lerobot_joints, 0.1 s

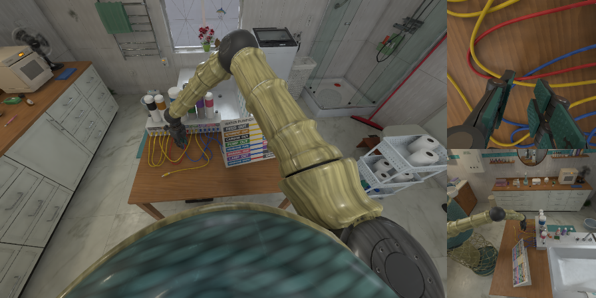R joints 105 2 33 80 -54 -41 12, 810 33 902, 2 0 -100, 67 -74 1, 30. Torso joints 820. Base. Head -18 52. Camera 122 -24 1662, 59 -19 -79, -31 -95 0
{"j1.pos": 105.4, "j2.pos": 1.6, "j3.pos": 33.0, "j4.pos": 80.0, "j5.pos": -54.2, "j6.pos": -41.2, "j7.pos": 11.8, "grip.pos": 26, "t1.pos": 820.2, "forward.pos": 0.0, "left.pos": 0.0, "turn_left.pos": 0.0, "pan.pos": -17.9, "tilt.pos": 52.0}

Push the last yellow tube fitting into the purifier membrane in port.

{"j1.pos": 105.8, "j2.pos": 0.5, "j3.pos": 35.1, "j4.pos": 84.3, "j5.pos": -58.7, "j6.pos": -40.0, "j7.pos": 1.2, "grip.pos": 30, "t1.pos": 820.4, "forward.pos": 0.0, "left.pos": 0.0, "turn_left.pos": 0.0, "pan.pos": -17.8, "tilt.pos": 52.0}
